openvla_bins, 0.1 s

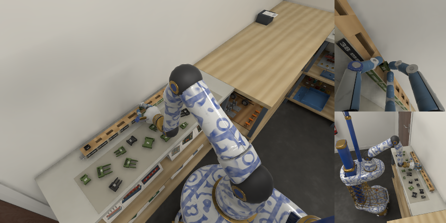R -137 -26 980, -60 -41 68, 51 -86 -8, 24, tips 0 -28 147, 4 2 144, -23 14 147. Base. Camera 793, -2 -64 -77

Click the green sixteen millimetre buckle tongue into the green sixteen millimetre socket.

130 128 127 127 129 127 43 128 129 128 128 128 128 128 128 128 128 128 128
